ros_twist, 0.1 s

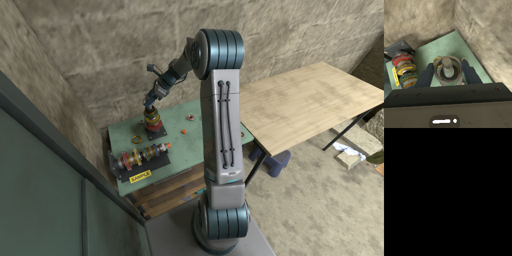R 647 53 245, 27 65 -71, 92 -39 0, 59. Camera -5 118 747, 60 -28 -75, -42 -91 0

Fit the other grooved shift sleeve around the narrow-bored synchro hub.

twist: {linear: {x: 0.002, y: 0.000, z: -0.114}, angular: {x: 0.00, y: 0.00, z: 0.00}}
gripper: {position: 0.049}
